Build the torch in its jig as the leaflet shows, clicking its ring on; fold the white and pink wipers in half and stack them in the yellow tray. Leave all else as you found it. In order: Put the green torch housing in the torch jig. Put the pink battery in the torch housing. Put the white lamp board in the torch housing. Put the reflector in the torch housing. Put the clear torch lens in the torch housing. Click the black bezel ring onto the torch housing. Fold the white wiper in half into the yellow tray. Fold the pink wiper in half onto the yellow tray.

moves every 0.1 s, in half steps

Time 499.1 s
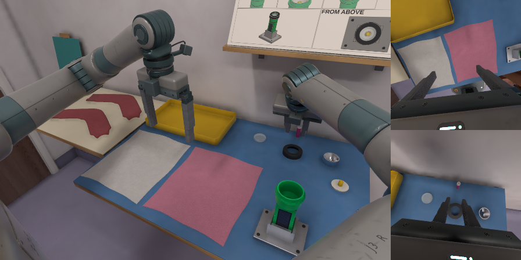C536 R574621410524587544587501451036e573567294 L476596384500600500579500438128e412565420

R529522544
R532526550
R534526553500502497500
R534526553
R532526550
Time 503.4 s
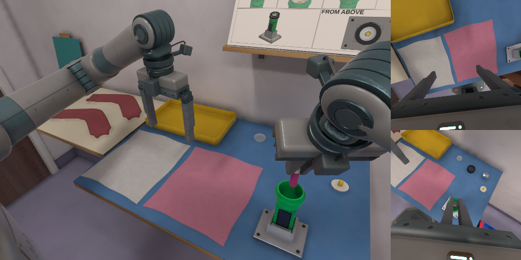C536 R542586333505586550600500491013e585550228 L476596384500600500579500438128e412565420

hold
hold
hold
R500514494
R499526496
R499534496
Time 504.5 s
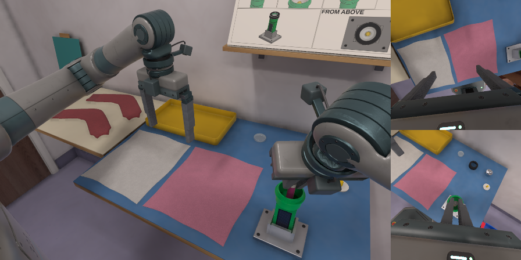C536 R541596332504586550600500492013e585555227 L476596384500600500579500438128e412565420

R500534497
hold
R502516496
hold
hold
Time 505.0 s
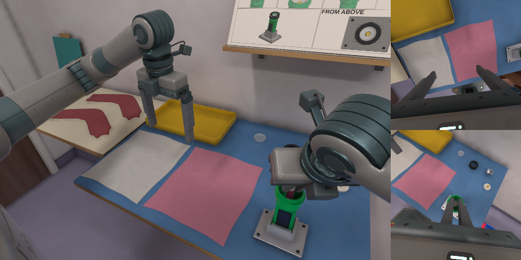C536 R541598332505586551600500492013e585556226 L475596384500600500579500438128e412565420

R502508496499500501500
R502502496
R500500497500500500500
R500498500
R500496500
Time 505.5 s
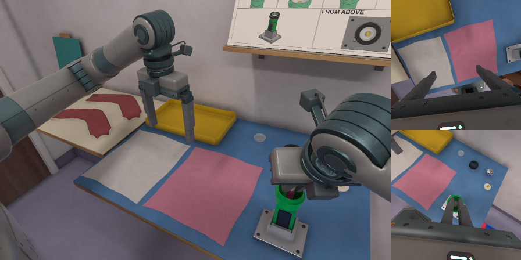C536 R541598332504586551600500492013e585556226 L476596384500600500579500438128e412565420

hold
R501498499
hold
hold
R503502500
R503502503
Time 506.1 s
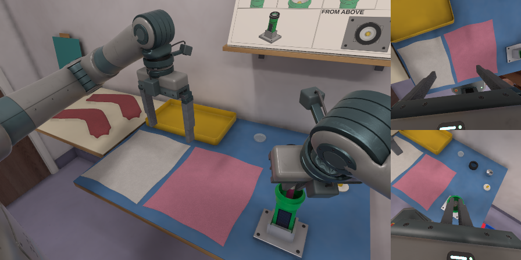C536 R541597333505586551600500492013e585556226 L476596384500600500579500438128e412565420

R501506501
R501508499
R501512499
R503512497
R500514497
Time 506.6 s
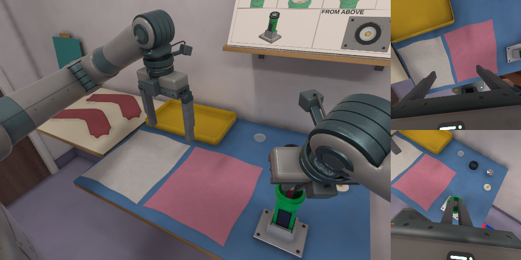C536 R542598333505586551600500492013e586557227 L476596384500600500579500438128e412565420

R500512497
R500510497
hold
hold
hold
R502502496500500500514
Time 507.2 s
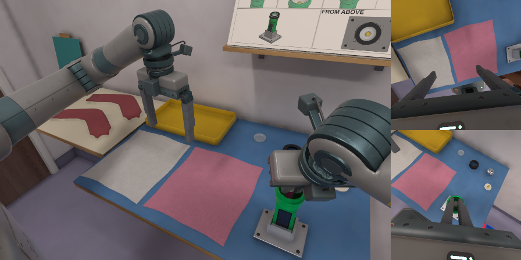C536 R542600333504586551600500492013e586557227 L476596384500600500579500438128e412565420

R502502496500500500503
R502502496500500500495
R500502497
R500500497
R501486499
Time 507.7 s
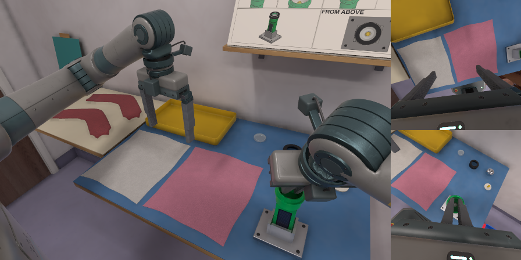C536 R542600333505586551600500492012e586557227 L476596384500600500579500438128e412565420

R501474499
R500464497
R500466497
R502474496
hold
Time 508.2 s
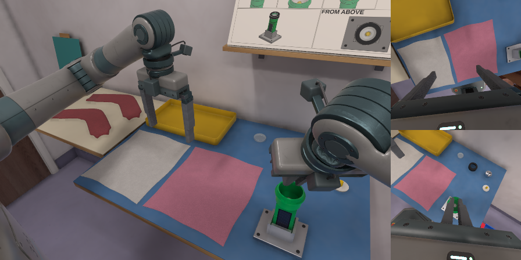C536 R542594333505586551600499492012e586555227 L476596384500600500579500438128e412565420

hold
hold
hold
R526510511493510504505e505490538
R554518527484520506511e505486563
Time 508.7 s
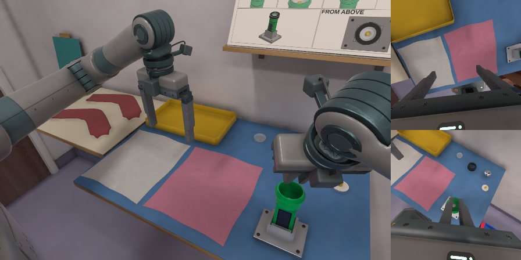C536 R543593334505587549599500489023e586554228 L476596384500600500579500438128e412565420

R583528544475532509500
R598532554470538511507
R608534559467542511500
R609538558465544512507
R608546556464546511500
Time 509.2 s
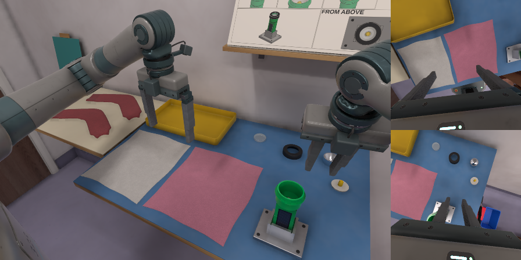C536 R561599344507595530594504466037e586553244 L476596384500600500579500439128e412565420

R603556555464546511500
R596570553468542510500
R590584548474536510500e482516614
R576600542478530509500e481528593
R565608536485524508500e482534584
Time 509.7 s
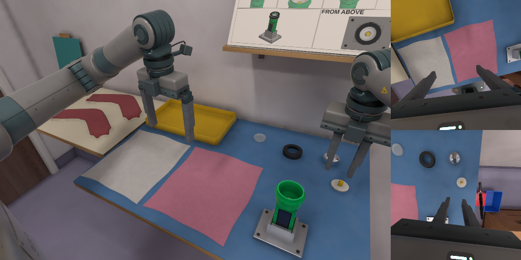C536 R582615356502600505580501440037e584556264 L476596384500600500579500439128e412565420

R550604528490518507500e482540570
R537590520493514504500
R524562511494510503500
hold
hold
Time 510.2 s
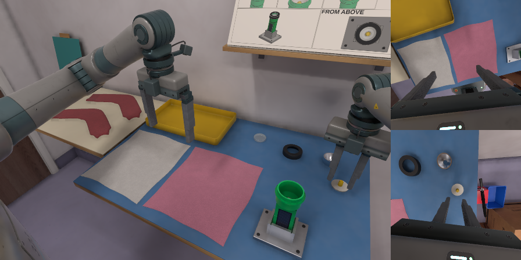C536 R588629360499600500574500433037e582563273 L476596384500600500579500438128e412565420

R501504499501500499500
hold
hold
R511518509
R522534521
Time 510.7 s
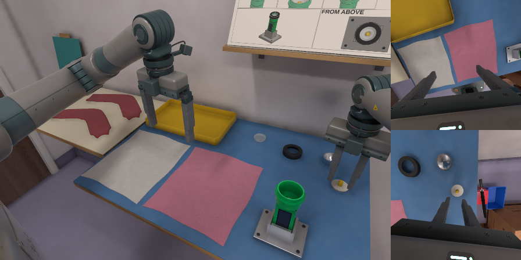C536 R588630361500600500574500433037e582563273 L476596384500600500579500438128e412565420

R528546528
R530544530
R522532521
hold
hold
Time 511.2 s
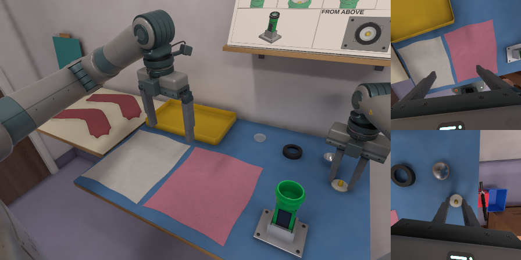C536 R593637365500600500575500433037e580567280 L476596384500600500579500439128e412565420

hold
hold
R500502497
R500502497500500500463
hold
hold
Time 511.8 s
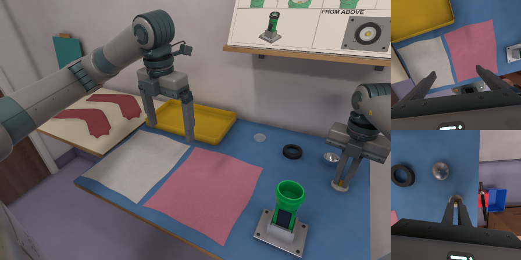C536 R593637365500600500575500433011e580567280 L476596384500600500579500438128e412565420

hold
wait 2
R487482482
R472460466
R456430454
R446410449
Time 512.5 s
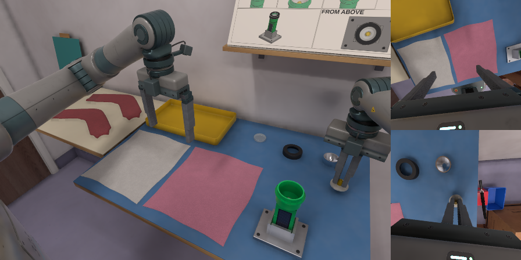C536 R588630361501600501575500433011e582564275 L476596384500600500579500438128e412565420

R440392452
R438382456
R438376456
R437374457
R434376454
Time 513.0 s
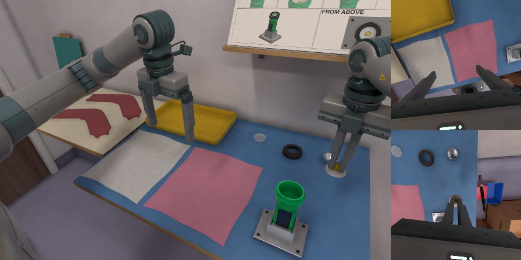C536 R576606352501600501574500433011e584554267 L476596384500600500579500438128e412565420

R427384450e494434497
R412408442e495442494
R397438431
R386474425499498501500
R381500422
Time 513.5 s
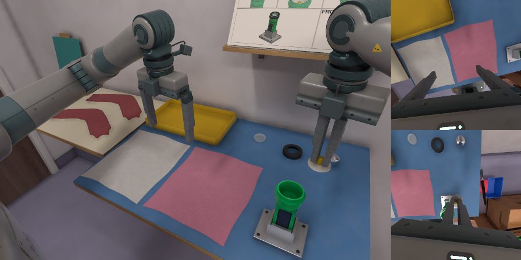C536 R556591341501600501575500434011e584545260 L476596384500600500579500438128e412565420

R392514428
R408518437
R438514459
R467508476
hold
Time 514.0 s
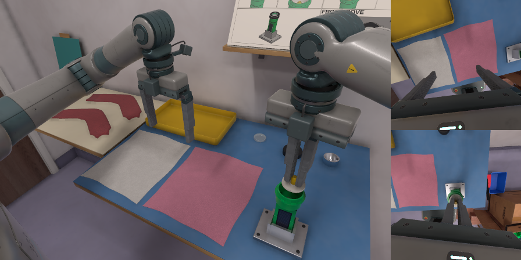C536 R542593332501600500575500434011e585545257 L476596384500600500579500438128e412565420

hold
hold
hold
R499512499
R497524500e496498522
R499532499
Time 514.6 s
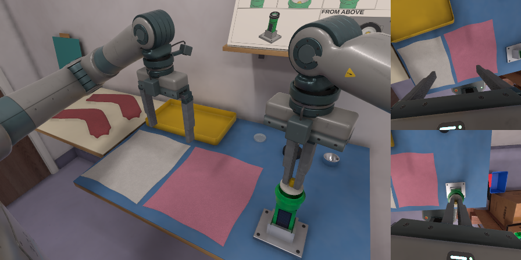C536 R541594332500600500575500434011e585546257 L476596384500600500579500438128e412565420

R499532499
R500534497
R500536497
R500538497
R501538499
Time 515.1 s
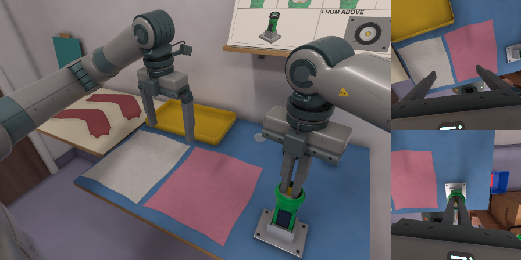C536 R541602332500600500575500434011e585549257 L476596384500600500579500438128e412565420

R500530497
hold
hold
hold
hold
R503502497500500500514
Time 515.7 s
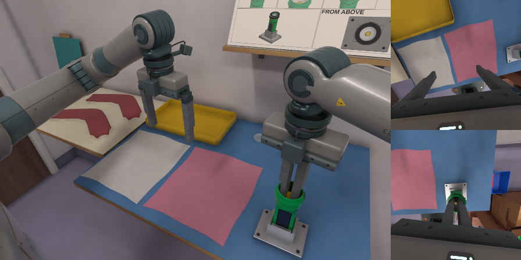C536 R541605332500600500575500434011e585551257 L476596384500600500579500438128e412565420

R503502497500500500503
R501490499
R500470497
R500450497
R500442497
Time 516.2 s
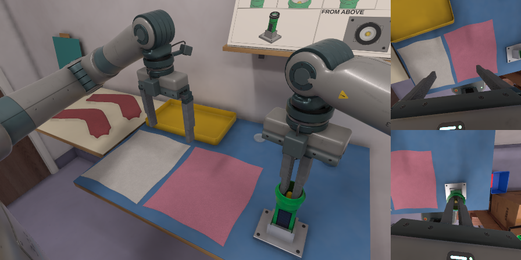C536 R541601332500600500575500434014e585549257 L476596384500600500579500438128e412565420

R500450497
hold
hold
hold
hold
hold
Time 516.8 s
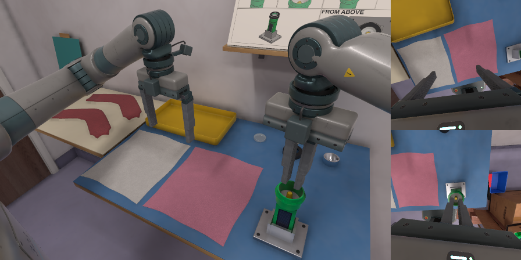C536 R541595332500600500575500434014e585546258 L476596384500600500579500438128e412565420

R526508523503500497510
R551514551506502495523e492498539
R578522578507502493500e492504548
R593526594509500492512e490508555
R603528601510500491500e488512562
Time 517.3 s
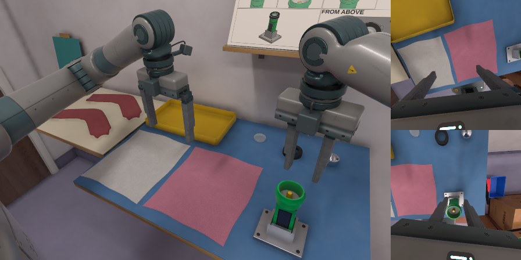C536 R551597342503600503575500433049e584547262 L476596384500600500579500438128e412565420

R605530604513500488513e487514563
R607536606513500488500e485514564
R604546603513500488506
R600562598513500488500
R593578591512500489500
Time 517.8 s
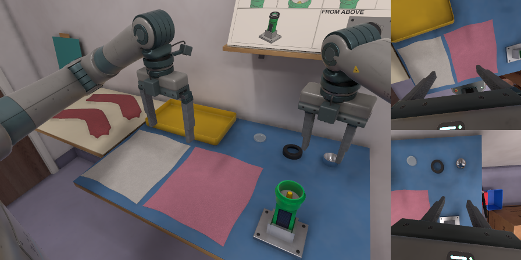C536 R572605363509599510575500433068e582551272 L476596384500600500579500438128e412565420

R584598581510502491500
R572610570510500491500
R558610555
R543596542507500493500
R527566524
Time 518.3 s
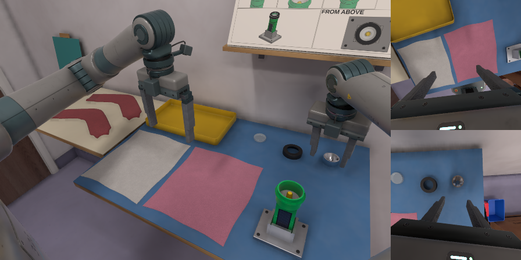C536 R586625377514598515574500433068e580562280 L476596384500600500579500438128e412565420

hold
hold
hold
R501502499
hold
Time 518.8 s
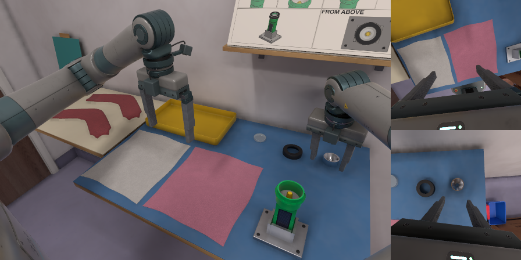C536 R588629379515597517574500433068e579564281 L476596384500600500579500438128e412565420

R508506506
R517514519
R528522531
R536528540
R539530543
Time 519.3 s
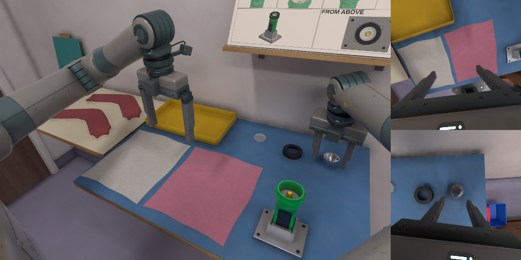C536 R592631383515598516574500433068e577565286 L476596384500600500579500438128e412565420

R538528542
R530524533
R517514519
hold
R504502502
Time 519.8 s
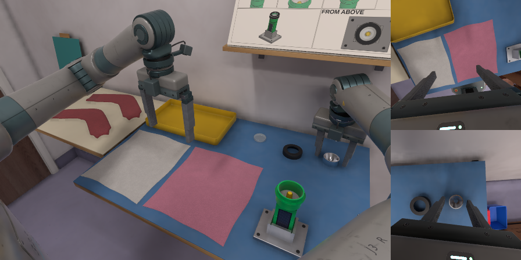C536 R597636390515597516574500433068e574567293 L476596384500600500579500438128e412565420

hold
hold
R500502497500500500460
R500500497500500500460
R500500497500500500460
R500500497501500499460
